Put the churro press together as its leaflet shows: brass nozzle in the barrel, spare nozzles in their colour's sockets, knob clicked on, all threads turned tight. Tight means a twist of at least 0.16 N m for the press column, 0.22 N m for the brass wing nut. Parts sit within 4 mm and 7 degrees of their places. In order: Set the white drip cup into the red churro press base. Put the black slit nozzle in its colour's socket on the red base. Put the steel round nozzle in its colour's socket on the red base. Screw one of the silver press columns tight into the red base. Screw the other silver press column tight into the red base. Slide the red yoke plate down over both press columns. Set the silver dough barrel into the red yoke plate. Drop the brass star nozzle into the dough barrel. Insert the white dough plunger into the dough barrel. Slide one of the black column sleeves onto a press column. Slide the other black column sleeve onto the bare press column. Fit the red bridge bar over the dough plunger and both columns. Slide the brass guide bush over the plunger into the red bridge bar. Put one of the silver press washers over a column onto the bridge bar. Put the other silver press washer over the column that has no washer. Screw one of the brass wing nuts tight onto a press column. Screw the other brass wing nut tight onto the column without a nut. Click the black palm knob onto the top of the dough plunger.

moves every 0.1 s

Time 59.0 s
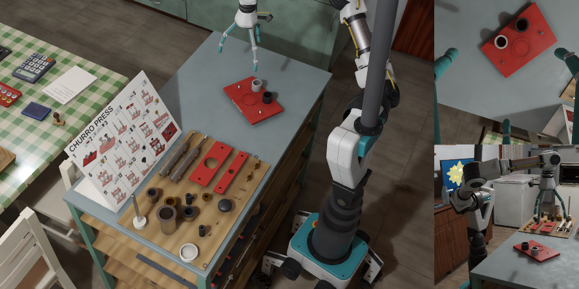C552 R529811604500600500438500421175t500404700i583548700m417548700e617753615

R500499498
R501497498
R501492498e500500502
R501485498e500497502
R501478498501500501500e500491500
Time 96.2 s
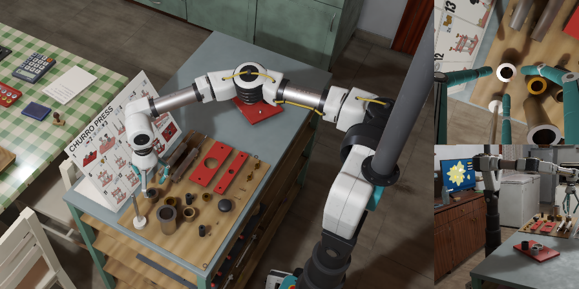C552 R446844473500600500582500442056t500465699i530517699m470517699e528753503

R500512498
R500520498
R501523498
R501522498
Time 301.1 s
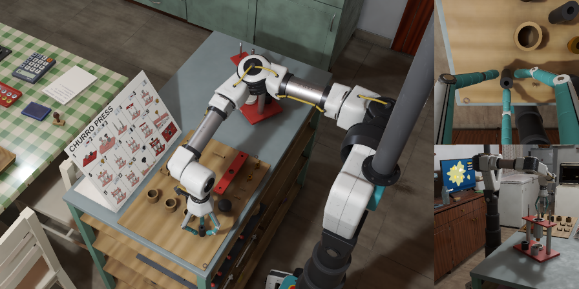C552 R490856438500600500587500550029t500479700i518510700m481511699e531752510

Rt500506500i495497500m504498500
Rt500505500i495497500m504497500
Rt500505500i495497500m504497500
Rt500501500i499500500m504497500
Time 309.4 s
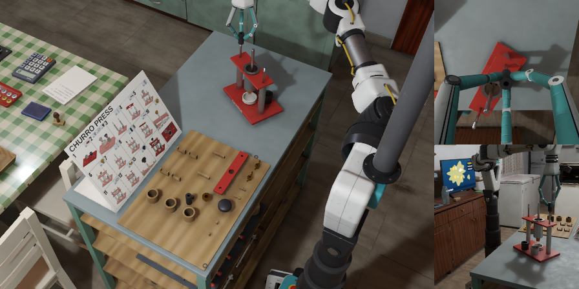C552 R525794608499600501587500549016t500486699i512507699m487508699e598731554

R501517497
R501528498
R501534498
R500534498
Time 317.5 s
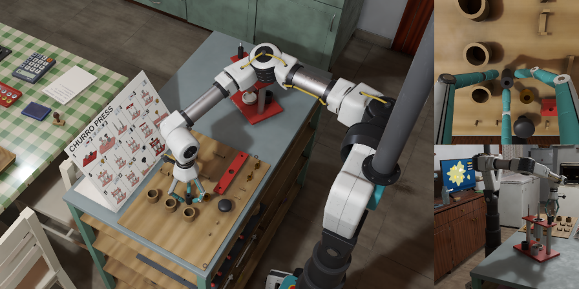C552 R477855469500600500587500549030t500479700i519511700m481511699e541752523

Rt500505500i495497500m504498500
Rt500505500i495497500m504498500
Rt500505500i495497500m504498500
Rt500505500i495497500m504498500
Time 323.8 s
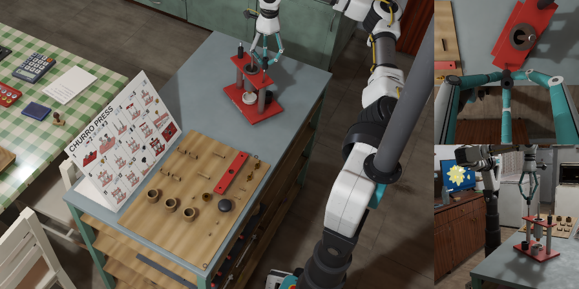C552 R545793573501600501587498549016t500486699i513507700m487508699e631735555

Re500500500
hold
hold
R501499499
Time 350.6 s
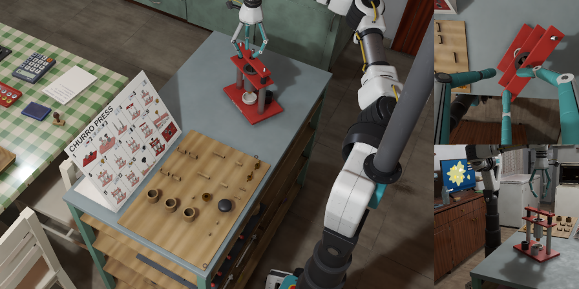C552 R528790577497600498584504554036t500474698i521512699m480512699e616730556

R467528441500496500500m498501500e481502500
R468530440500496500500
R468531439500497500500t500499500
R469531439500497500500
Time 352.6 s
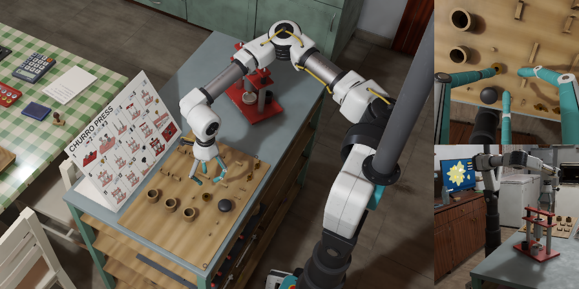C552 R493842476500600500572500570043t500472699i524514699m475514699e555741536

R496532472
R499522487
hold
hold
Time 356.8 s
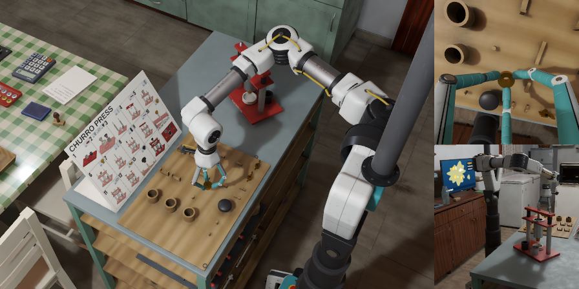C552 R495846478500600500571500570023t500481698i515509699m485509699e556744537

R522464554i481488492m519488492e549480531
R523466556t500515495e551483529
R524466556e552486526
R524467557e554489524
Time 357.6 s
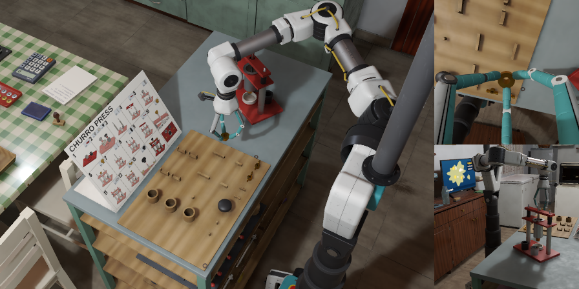C552 R510824516500600499571501570023t500482698i515509699m485509699e589735553

R524467556i482487493
R524466557
R524466557
R524466557
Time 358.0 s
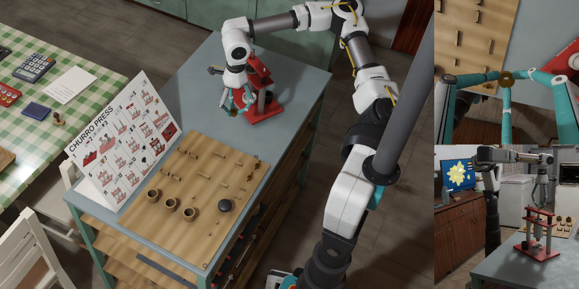C552 R518814534500600499571501570023t500482698i515509699m485509699e604733556

R524467556
R524466556e530497501
R524466556m518487493e526496500
R524466556e522494499
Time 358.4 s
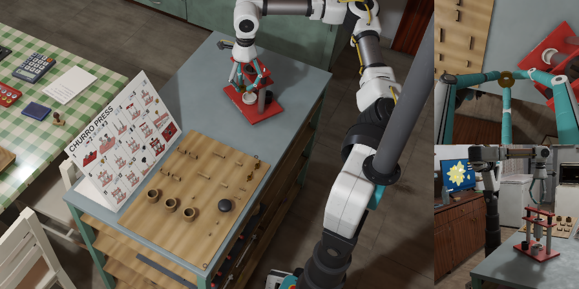C552 R526803553500600499571501570023t500482698i515508699m485509699e615733556

R524467556
R524466556
R524466556
R523467554501500499500
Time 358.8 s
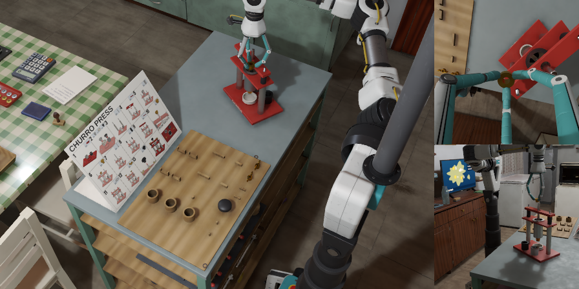C552 R534793572500600499571501570023t500482698i515508699m485509699e621731556

R522471551
R517485540
R513499528i483486492
R507505515
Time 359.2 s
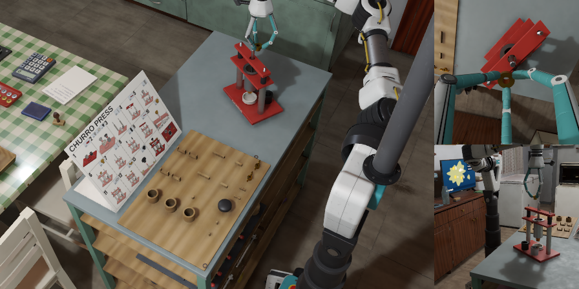C552 R540787587501600499571500570023t500481698i515508699m485509699e621731555

R504504506
hold
Rt500510498i488491496m510491496
hold
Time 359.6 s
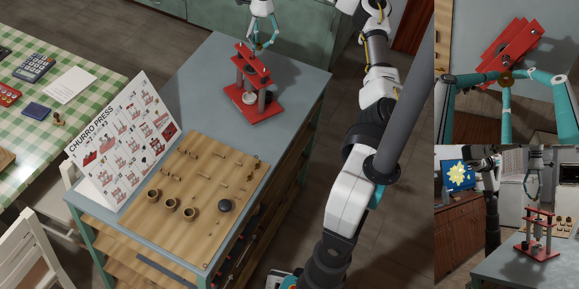C552 R541788589501600500571500570023t500481699i516508699m485509699e622731556

Rt500511497i488491495
hold
R500498498
hold
R500498497
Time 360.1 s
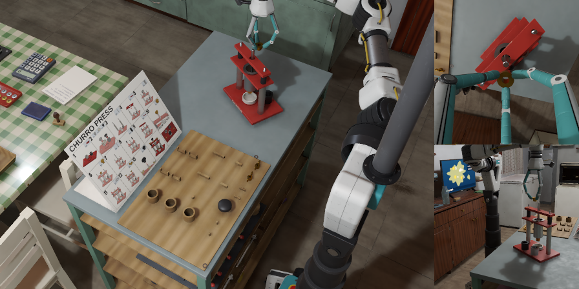C552 R541788589501600500571499570024t500480699i516507699m484508699e622731556

hold
hold
hold
hold
R494498501
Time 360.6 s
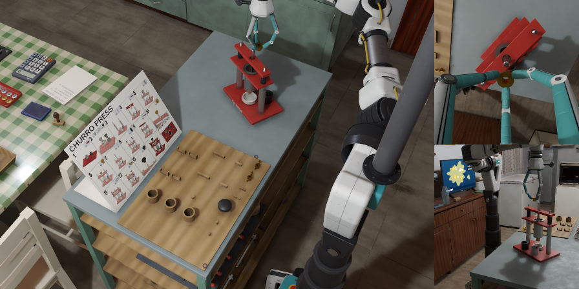C552 R541788589501600500571499570024t500480699i515507699m484508699e622731556

R487499503
R485500504
R487501503
Ri489491496
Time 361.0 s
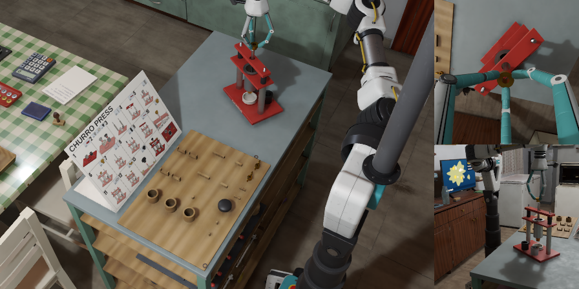C552 R536789591501600499571499570024t500480699i516507699m484508699e617730556

hold
hold
hold
R500499498
R500500497
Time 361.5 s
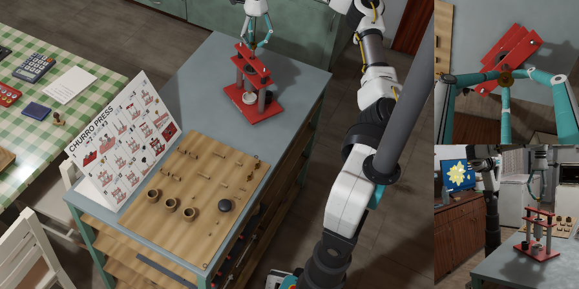C552 R536789591501600500571499570024t500480699i516507699m484508699e616730556

R500502497
R500503498
R501504498
R501503498
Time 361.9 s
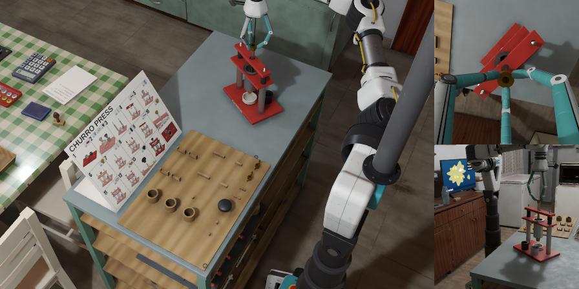C552 R536791591501600500571499570024t500480699i516507699m484508699e616731556

R501502498
hold
hold
hold
R500504498
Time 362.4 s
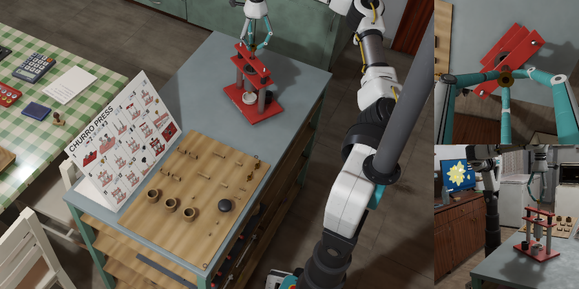C552 R536791591501600500571499570024t500480699i516507699m484508699e617731556

R500511498
R500517498e500504501
R500518499
R500516499
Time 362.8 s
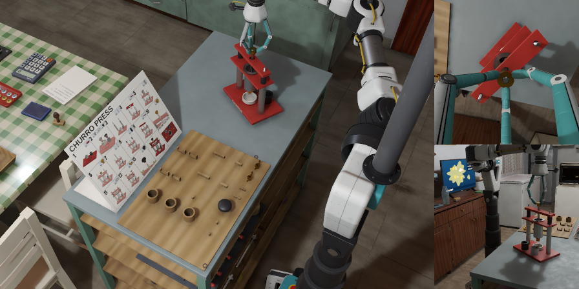C552 R536796591501600500571499570024t500480699i516507699m484508699e617732556

R500512498
R500509498
R500506498
R500504498
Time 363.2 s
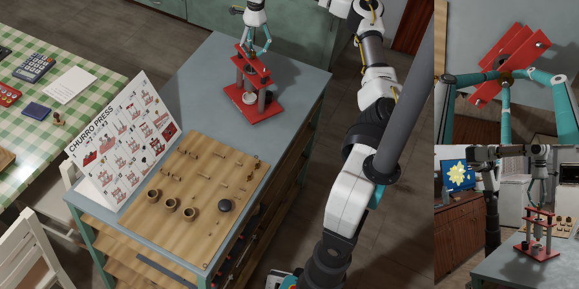C552 R536800591501600500571499570024t500480699i516507699m484508699e617733556

R501502498
R501501498
hold
hold
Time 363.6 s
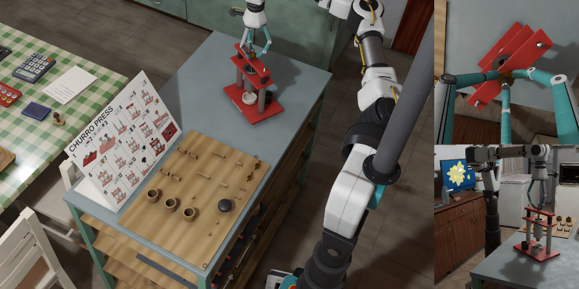C552 R536801591501600500571499570024t500480699i516507699m484508699e617734556

R500498498
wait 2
R500501498
R500503498
R500505498
R501504498
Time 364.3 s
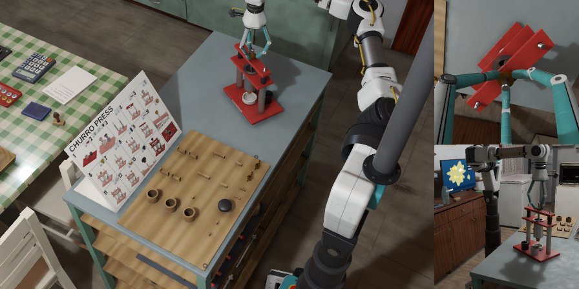C552 R535802591501600500571499570024t500480699i516507699m484508699e617734556

R501503498
Rt500513496i489491495m510492496
hold
hold
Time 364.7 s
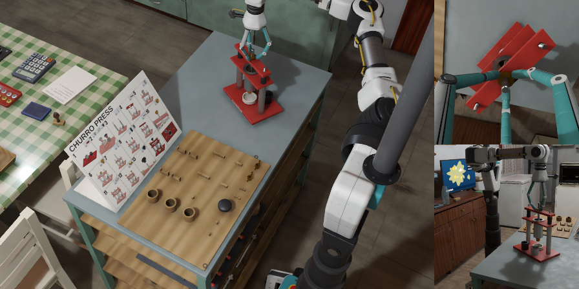C552 R536803591501600500571499570024t500480699i516507699m484508699e618735556

hold
Rt500509498i492493497m508494498
Rt500503499i497498499m503498499
Rt500499500i501500500m499500500
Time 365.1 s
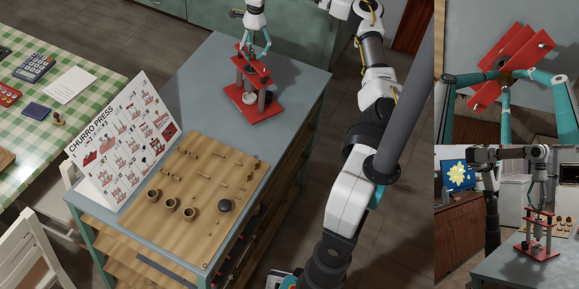C552 R536803591501600500571499570025t500479699i516508699m484508699e618735556

Rt500499500i501501500m499501500
Rt500499500i502501500m498501500
Rt500498500i502501500m498501500
Rt500497500i503502500m497502500
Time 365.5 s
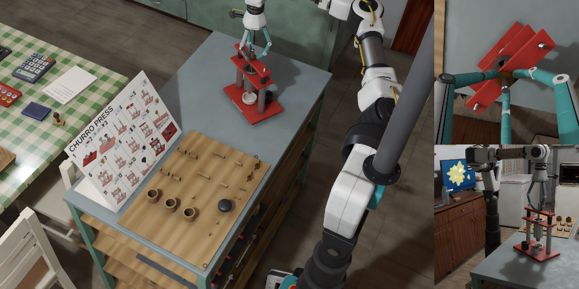C552 R536803591501600500571499570029t500477699i518508698m482509699e617735556

Ri504502500m497502500
Rt500500499
Rt500501500m498501501
R501498498t500501500i502501501m498501500
R501493498
R501487498i501500501
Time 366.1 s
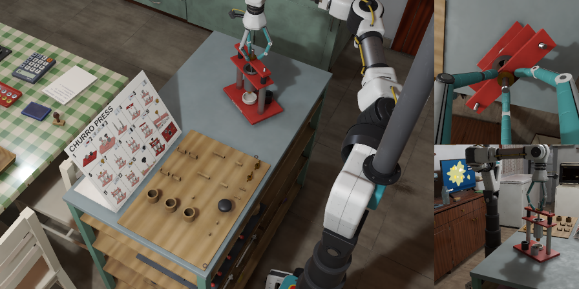C552 R536803591501600500571499570035t500476699i521510699m479511699e618735556

R500483498i501500500
R500483498t500499500i500501500
R500487498m500501500
Rm500501501
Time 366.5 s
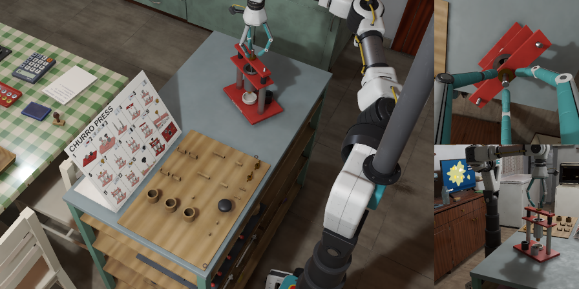C552 R536798591501600500571500570036t500476699i522511699m478512699e617733556

Ri500501501
Ri500501500
Ri500501500
hold
Rt500496502i503502501m497502501
Rt500479505i518510505m482510505
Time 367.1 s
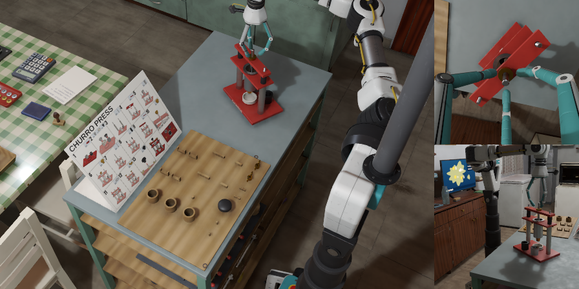C552 R536798591501600500571499570043t500472701i524514700m476514701e617733556

Rt500454505i539523505m461523505
Rt500447500i550529499m450529499
Rt500455495i540523495m460523495
Rt500476495m479512495
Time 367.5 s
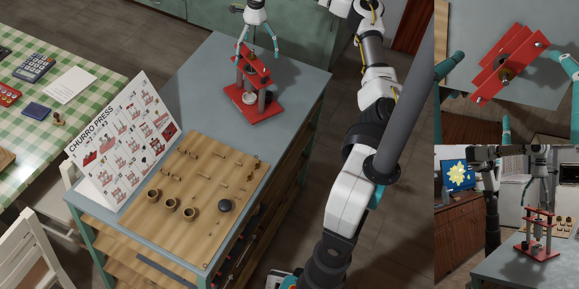C552 R536798591501600500571499570171t500408701i580546701m420546701e617733556

hold
Ri502501499
Rm499501499
R500493498
R500485498
R499478492500499500500t500505500i495497500m505497500
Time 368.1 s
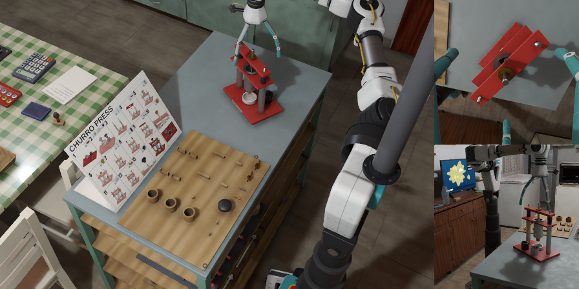C552 R536796591501600500571499570175t500404700i583548700m417548699e617733556

R497476481499498499500t500511500i490495500m510494500
R494483464498497499500t500512500i490494500m510494500
R491497448498496499500t500511500i491495500m510494500
R489509436498496499500t500511500i491494500m510494500e502500500
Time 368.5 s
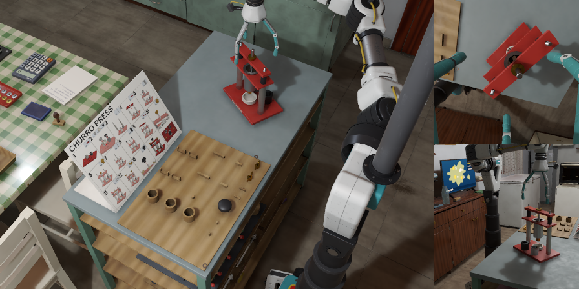C552 R534791582502600498569500572150t500418700i571541700m430541700e617731556

R488517430498496499500t500511500i491495500m510494500
R487519428498496498500t500511500i491495500m510494500
R487520427497496498500t500511500i490495500m510494500
R487520427497496498500t500511500i490494500m510494500
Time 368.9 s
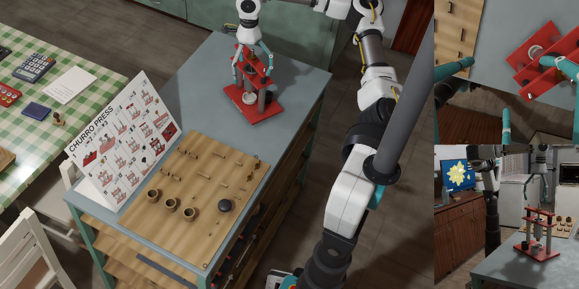C552 R530797560504600497566500575120t500434700i558534700m443533700e615731556

R487520428497496499500t500511500i490494500m510494500
R488520428497496499500t500511500i490494500m510494500e482503500
R488521428497495499500t500510500i490494500m504498500e478501499
R488521428497495499500t500505500i496498500m504498500e474500498
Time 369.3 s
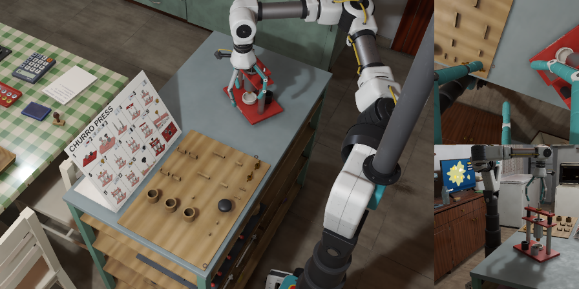C552 R525804537505600495562501578091t500449700i545526700m455526700e608732556

R488521428497496499500t500501500m502499500e470502497
R487520428497496499500t500505499i493496499m509495499e465502495
R487520428497496499500t500501500i498499500m502499500e463503494
R487520428497496499500t500506499i493496499m507496499e460503492
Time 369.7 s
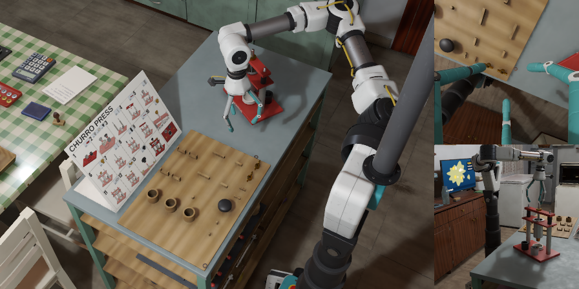C552 R521811514507599492558502581079t500453699i540523699m461523699e596731554

R488520428497496499500t500498500i502501500m497502500e457503489
R488520428497496500500t500498500
R488520428497496500500
R487520428497496500500
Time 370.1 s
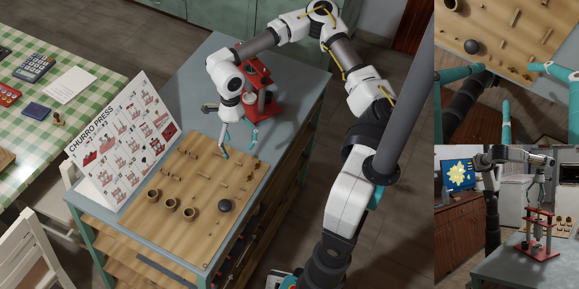C552 R516818491509599490555504584083t500452699i541524699m458524699e580732549

R487521428497496499500
R487521428497496499500e448509473
R487521428497496499500
R488520429497496500500
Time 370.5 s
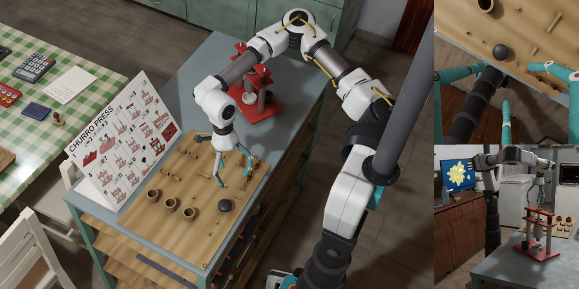C552 R512825468511599487551506586083t500452699i541524699m458524699e562735541

R488520429497496500500
R488521429497496500500
R488521428497496500500
R488521428497496500500
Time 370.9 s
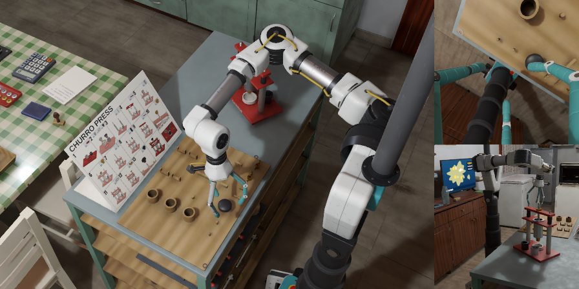C552 R507832445512598485547508588083t500452699i541524699m458524699e545740528

R488520428497496500500e459516450
R488520428497496499500
R488521428497496500500
R488522430497496500500
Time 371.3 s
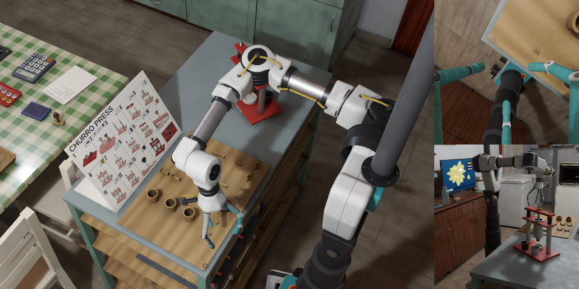C552 R503839422514598483543510590083t500452699i541524699m458524699e532746510

R488523433497496500500
R490525444498497500500
R494529461
R497525478499499501500
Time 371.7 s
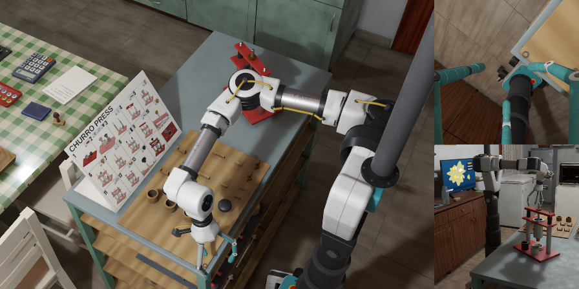C552 R499847402515597481539511591083t500452699i541524699m458524699e524754494

R499517491
R500507497
hold
hold
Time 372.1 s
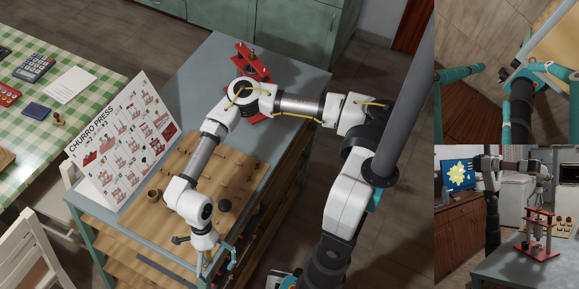C552 R499852400515597480539513591083t500452699i541524699m458524699e524757492

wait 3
R501500500
R501500501
hold
hold
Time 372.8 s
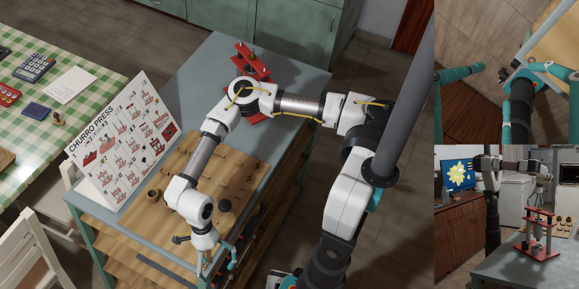C552 R499852401515597480539513591083t500452699i541524699m458524699e524757493

hold
hold
R500507499
R500513499
R501517499
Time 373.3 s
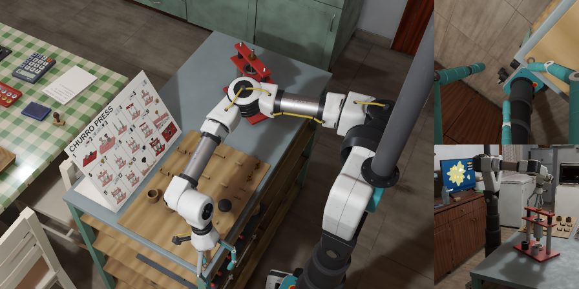C552 R499854401515597480539513591083t500452699i541524699m458524699e524758493

R501515499
R501512499
R500508499
R498505502
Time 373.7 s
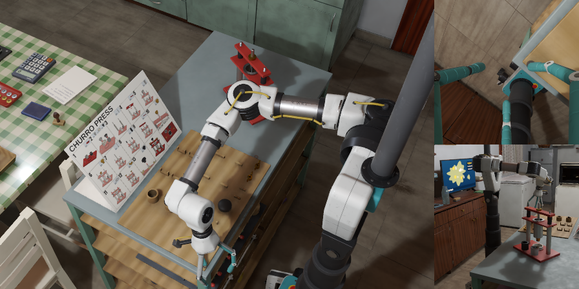C552 R499858401515597480539513591083t500452699i541524699m458524699e524761492

R495502505
R493501509
R492499510
R494494507i501501500
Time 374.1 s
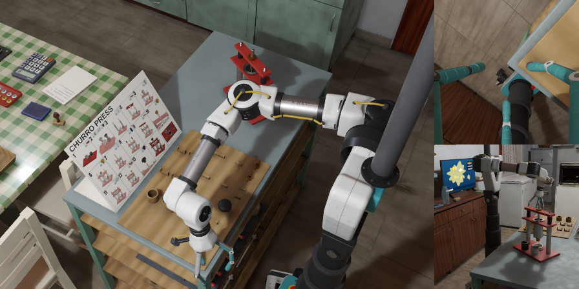C552 R497859404515597480539513591083t500452699i541524699m458524699e524761493

R497489503
R500489499
hold
hold
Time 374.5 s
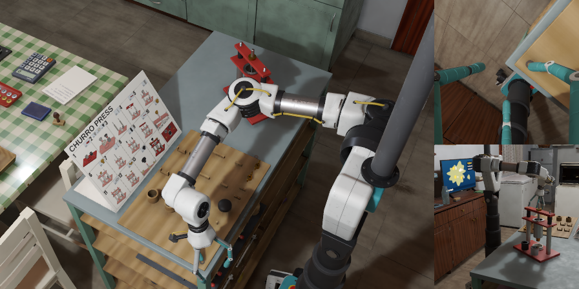C552 R497856404515597480539513591084t500452699i542524699m458524699e525760494

hold
hold
hold
R500495499503500501500t500503500i498498500m502499500
R499491501505500503500t500508493i493495494m507496494
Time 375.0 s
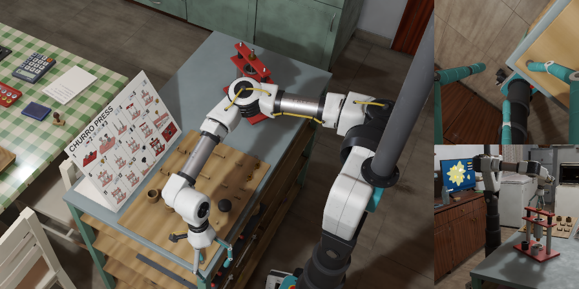C552 R496856405514597482539512591080t500454699i540523699m459524699e524759494

R495490505508500506500t500512482i490494483m510494484
R491494511511500509500t500512473i490494474m510494476
R487503516513500510500t500512478i491495477m510494477
R485513518513500510500t500511488i491495487m509495486
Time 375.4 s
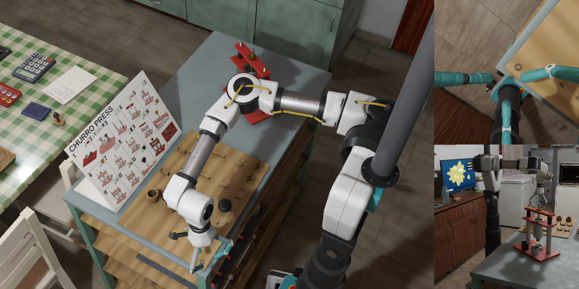C552 R493855409505600493538504592044t500472669i525514670m475514671e523752491

R488521515510500507500t500510496i491495495m508495494
R491524510t500506499i495497499m506497498
R496518505t500504500i495497500m505497500
Rt500502499i497499499m502499499
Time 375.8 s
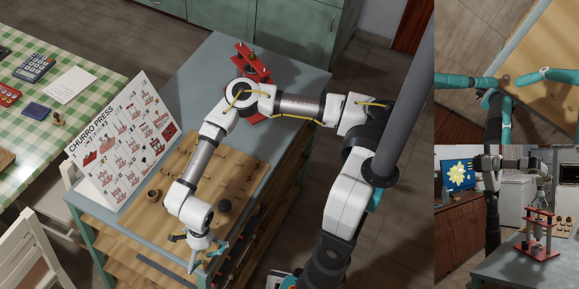C552 R490862413501600500538500593026t500481667i517510668m483510668e522753488

R500503500t500505498i494497497m506497497
R501501499500500501500t500501500i499500500m501500500
Ri501500501
Rm498501502
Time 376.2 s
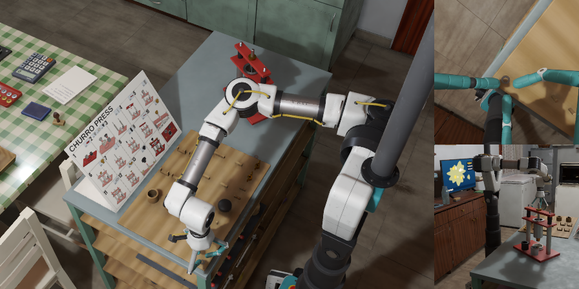C552 R490862413500600500538500593023t500482667i515509667m485509667e522753488

R500499499
R501502498
R501509498
R502515497
R502518498
